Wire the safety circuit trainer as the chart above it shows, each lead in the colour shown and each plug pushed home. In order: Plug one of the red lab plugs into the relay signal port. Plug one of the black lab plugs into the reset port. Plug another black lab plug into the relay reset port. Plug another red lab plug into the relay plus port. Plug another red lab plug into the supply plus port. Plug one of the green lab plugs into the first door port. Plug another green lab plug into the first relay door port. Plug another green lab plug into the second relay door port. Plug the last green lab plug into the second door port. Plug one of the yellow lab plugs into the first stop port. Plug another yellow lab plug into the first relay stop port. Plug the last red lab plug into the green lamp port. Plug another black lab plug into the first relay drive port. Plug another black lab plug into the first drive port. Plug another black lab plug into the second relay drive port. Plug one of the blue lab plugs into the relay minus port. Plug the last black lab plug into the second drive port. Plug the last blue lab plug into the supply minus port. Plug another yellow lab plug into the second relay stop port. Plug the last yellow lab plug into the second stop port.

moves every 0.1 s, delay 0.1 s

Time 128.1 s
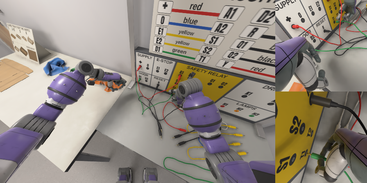C552 R555624337460564565564571470001t518535606i518557608m506545563r490543556e575601246 L472613339523597489414514451011t517471607i517434608m507456574r490460566e413582267 E500552

Rt501512494i502488493
Rt502514493i503486492
Rt501516491i501483489
R499499500t501518490i499481485
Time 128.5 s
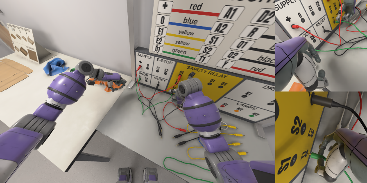C552 R555624337460564565563571470000t518536606i521558610m506545563r490543556e574601246 L472613339523597489414514451011t517471607i517434608m507456574r490460566e413582267 E500552

Rt503517490i503481486
hold
R500500500
hold
